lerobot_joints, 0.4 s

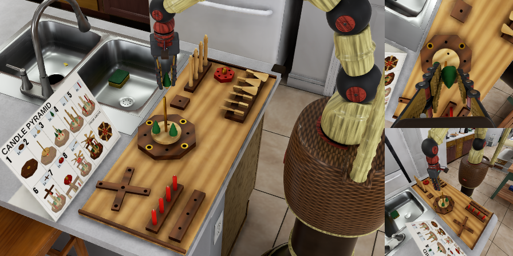R joints 1 19 27 83 1 51 63, 642 -10 257, -1 1 -100, -90 -43 1, 28. Torso joints 424. Base. Camera 94 1247 1385, 24 -67 -70, -94 -34 0
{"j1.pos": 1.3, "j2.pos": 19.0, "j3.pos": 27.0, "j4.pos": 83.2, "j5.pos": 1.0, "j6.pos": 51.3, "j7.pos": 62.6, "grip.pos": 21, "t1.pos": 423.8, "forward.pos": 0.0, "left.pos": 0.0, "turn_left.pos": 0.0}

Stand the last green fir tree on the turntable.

{"j1.pos": 1.6, "j2.pos": 23.3, "j3.pos": 30.0, "j4.pos": 82.7, "j5.pos": 0.4, "j6.pos": 44.2, "j7.pos": 62.5, "grip.pos": 17, "t1.pos": 423.8, "forward.pos": 0.0, "left.pos": 0.0, "turn_left.pos": 0.0}
